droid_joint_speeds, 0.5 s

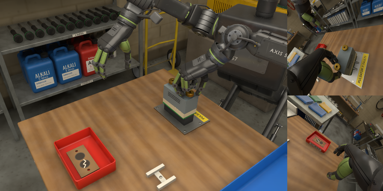R joints 128 44 -108 94 -96 79 -117, 548 -236 1004, 1 0 -100, 97 -24 1, 70, tips 15 4 124, 24 90 125, 6 90 125, -10 40 66, -22 39 60. L joints 107 25 -86 109 89 -64 35, 412 -47 936, -1 0 -100, -58 81 0, 34, tips 16 -22 124, 24 -71 125, 6 -70 125, -10 -41 61, -22 -40 56. Torso joints 248. Base. Camera 1013 278 1416, -61 -52 -60, -65 76 0

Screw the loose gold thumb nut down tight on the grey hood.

[0.00, 0.00, 0.00, 0.01, 0.00, 0.00, 0.00, 0.27, 0.000, 0.000, 0.000, 0.000, 0.000, 0.000, 0.000, 0.000, 0.000, 0.000, 0.000, 0.000, 0.000, 0.000, 0.000, 0.31, -0.33, -0.21, 0.08, -0.34, -0.59, 1.73, 0.65, 0.000, 0.000, 0.000, 0.000, 0.000, 0.000, 0.000, -0.001, 0.002, 0.000, 0.000, 0.004, -0.001, -0.001, 0.002, 0.003, 0.000, 0.000, 0.000]
